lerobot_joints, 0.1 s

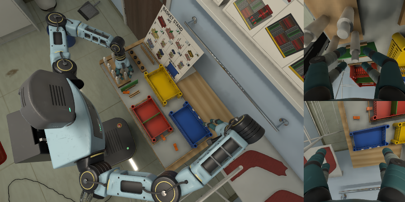R joints 114 32 -93 52 -80 110 110, 575 -285 369, 0 0 -100, 0 100 0, 112, tips 19 -66 131, 19 66 131, -19 66 131, -19 -66 131. L joints 66 90 -81 129 -80 67 29, 339 260 107, -4 -37 -93, 100 -9 -1, 33, tips 19 25 131, 19 -24 131, -19 -25 131, -19 24 131. Torso joints 757. Base. Camera 271 -231 1066, 16 27 -95, 92 -39 4
{"right_j1.pos": 113.5, "right_j2.pos": 32.4, "right_j3.pos": -92.7, "right_j4.pos": 51.6, "right_j5.pos": -80.4, "right_j6.pos": 110.1, "right_j7.pos": 110.4, "right_grip.pos": 100, "right_thumb_x.pos": 18.6, "right_thumb_y.pos": -65.9, "right_thumb_z.pos": 131.1, "right_index_x.pos": 18.6, "right_index_y.pos": 65.7, "right_index_z.pos": 131.2, "right_middle_x.pos": -18.6, "right_middle_y.pos": 65.7, "right_middle_z.pos": 131.2, "right_ring_x.pos": -18.6, "right_ring_y.pos": -65.7, "right_ring_z.pos": 131.2, "left_j1.pos": 65.9, "left_j2.pos": 89.8, "left_j3.pos": -80.6, "left_j4.pos": 128.7, "left_j5.pos": -79.7, "left_j6.pos": 67.3, "left_j7.pos": 28.7, "left_grip.pos": 29, "left_thumb_x.pos": 18.6, "left_thumb_y.pos": 24.6, "left_thumb_z.pos": 131.3, "left_index_x.pos": 18.6, "left_index_y.pos": -24.3, "left_index_z.pos": 131.0, "left_middle_x.pos": -18.6, "left_middle_y.pos": -24.7, "left_middle_z.pos": 131.0, "left_ring_x.pos": -18.6, "left_ring_y.pos": 24.2, "left_ring_z.pos": 131.4, "t1.pos": 756.7, "forward.pos": 0.0, "left.pos": 0.0, "turn_left.pos": 0.0}

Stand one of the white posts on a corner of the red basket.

{"right_j1.pos": 113.5, "right_j2.pos": 32.4, "right_j3.pos": -92.7, "right_j4.pos": 51.6, "right_j5.pos": -80.4, "right_j6.pos": 110.1, "right_j7.pos": 110.4, "right_grip.pos": 100, "right_thumb_x.pos": 18.6, "right_thumb_y.pos": -65.8, "right_thumb_z.pos": 131.2, "right_index_x.pos": 18.6, "right_index_y.pos": 65.7, "right_index_z.pos": 131.2, "right_middle_x.pos": -18.6, "right_middle_y.pos": 65.7, "right_middle_z.pos": 131.2, "right_ring_x.pos": -18.6, "right_ring_y.pos": -65.7, "right_ring_z.pos": 131.2, "left_j1.pos": 65.4, "left_j2.pos": 89.7, "left_j3.pos": -81.0, "left_j4.pos": 128.7, "left_j5.pos": -80.7, "left_j6.pos": 66.4, "left_j7.pos": 28.8, "left_grip.pos": 29, "left_thumb_x.pos": 18.6, "left_thumb_y.pos": 24.1, "left_thumb_z.pos": 131.2, "left_index_x.pos": 18.6, "left_index_y.pos": -24.3, "left_index_z.pos": 130.9, "left_middle_x.pos": -18.6, "left_middle_y.pos": -24.1, "left_middle_z.pos": 130.9, "left_ring_x.pos": -18.6, "left_ring_y.pos": 24.3, "left_ring_z.pos": 131.3, "t1.pos": 756.7, "forward.pos": -0.1, "left.pos": 0.0, "turn_left.pos": 0.0}
